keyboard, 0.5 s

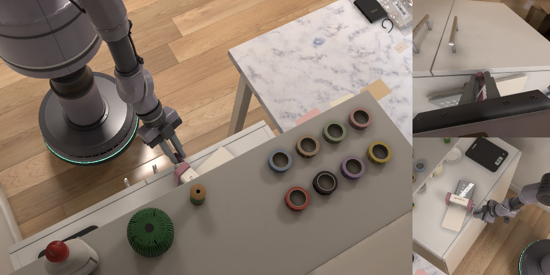R -31 1166 445, 40 83 -39, 71 0 71, 17. Camera 1998, 4 92 40, 100 -4 0

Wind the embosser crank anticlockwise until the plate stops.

> a13 f12 s13 x3
